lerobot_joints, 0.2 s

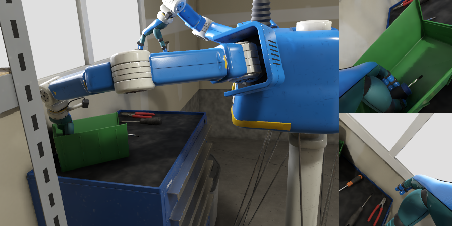R joints 86 61 -43 121 -103 104 -107, 498 -110 319, 0 0 -100, 100 0 0, 96, tips 15 -12 123, 21 106 124, 4 106 125. L joints 77 66 -84 71 112 -60 -38, 642 331 53, -17 22 -96, -59 76 28, 27, tips 14 -26 124, 20 -68 125, 4 -68 125. Torso joints 688. Camera -3 1090 461, 33 -89 -31, -94 -33 -7
{"right_j1.pos": 85.5, "right_j2.pos": 61.3, "right_j3.pos": -43.5, "right_j4.pos": 121.3, "right_j5.pos": -103.2, "right_j6.pos": 103.5, "right_j7.pos": -106.9, "right_grip.pos": 100, "right_thumb_x.pos": 15.0, "right_thumb_y.pos": -12.0, "right_thumb_z.pos": 123.1, "right_index_x.pos": 21.2, "right_index_y.pos": 105.6, "right_index_z.pos": 124.3, "right_middle_x.pos": 4.0, "right_middle_y.pos": 106.3, "right_middle_z.pos": 125.3, "left_j1.pos": 76.5, "left_j2.pos": 66.4, "left_j3.pos": -84.2, "left_j4.pos": 71.0, "left_j5.pos": 112.2, "left_j6.pos": -59.9, "left_j7.pos": -38.0, "left_grip.pos": 28, "left_thumb_x.pos": 14.4, "left_thumb_y.pos": -26.3, "left_thumb_z.pos": 123.9, "left_index_x.pos": 20.4, "left_index_y.pos": -67.7, "left_index_z.pos": 124.9, "left_middle_x.pos": 3.8, "left_middle_y.pos": -68.5, "left_middle_z.pos": 125.1, "t1.pos": 687.8}

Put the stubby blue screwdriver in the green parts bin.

{"right_j1.pos": 85.5, "right_j2.pos": 61.3, "right_j3.pos": -43.4, "right_j4.pos": 121.4, "right_j5.pos": -103.1, "right_j6.pos": 103.5, "right_j7.pos": -106.8, "right_grip.pos": 100, "right_thumb_x.pos": 15.0, "right_thumb_y.pos": -12.0, "right_thumb_z.pos": 123.1, "right_index_x.pos": 21.2, "right_index_y.pos": 105.6, "right_index_z.pos": 124.3, "right_middle_x.pos": 4.0, "right_middle_y.pos": 106.3, "right_middle_z.pos": 125.3, "left_j1.pos": 74.4, "left_j2.pos": 65.3, "left_j3.pos": -84.3, "left_j4.pos": 70.4, "left_j5.pos": 111.6, "left_j6.pos": -57.7, "left_j7.pos": -38.6, "left_grip.pos": 13, "left_thumb_x.pos": 17.9, "left_thumb_y.pos": -60.3, "left_thumb_z.pos": 109.9, "left_index_x.pos": 19.9, "left_index_y.pos": -43.9, "left_index_z.pos": 116.0, "left_middle_x.pos": 4.9, "left_middle_y.pos": -55.6, "left_middle_z.pos": 119.8, "t1.pos": 688.0}
